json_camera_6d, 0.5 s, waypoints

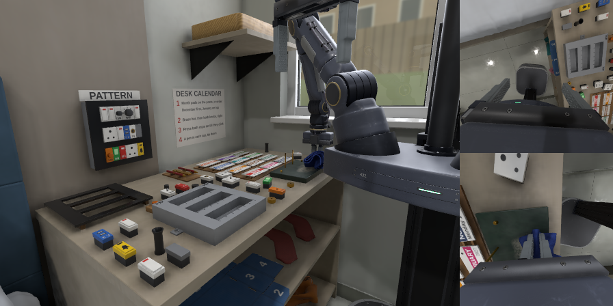R 362 33 1058, 3 98 21, 78 11 -61, 11. L 123 -146 397, 3 98 21, -54 -16 82, 110. Base. Camera 1093, -3 -98 -21
{"right": {"position": [0.362, 0.033, 1.058], "rotation": [0.624, -0.184, 0.759, 0.781, 0.114, -0.614], "gripper": 0.011}, "left": {"position": [0.123, -0.146, 0.397], "rotation": [-0.838, 0.141, -0.527, -0.544, -0.162, 0.823], "gripper": 0.110}, "base": [0.000, 0.000, 0.000]}

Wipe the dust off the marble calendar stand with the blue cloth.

{"right": {"position": [0.344, 0.039, 1.036], "rotation": [0.623, -0.183, 0.761, 0.782, 0.113, -0.613], "gripper": 0.006}, "left": {"position": [0.123, -0.146, 0.397], "rotation": [-0.838, 0.140, -0.527, -0.544, -0.163, 0.823], "gripper": 0.110}, "base": [0.000, 0.000, 0.000]}
